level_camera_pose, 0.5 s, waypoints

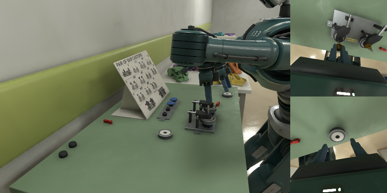R 463 387 1182, 34 92 -20, 50 0 86, 73. L 243 309 805, 13 99 -5, 34 0 94, 13. Base. Camera 1290, -1 34 94, 100 4 0
R616597545534592480550500586073 L561577451513599495534500594013 B500500500

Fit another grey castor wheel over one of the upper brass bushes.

R616603546 L561581452513599495534500594000
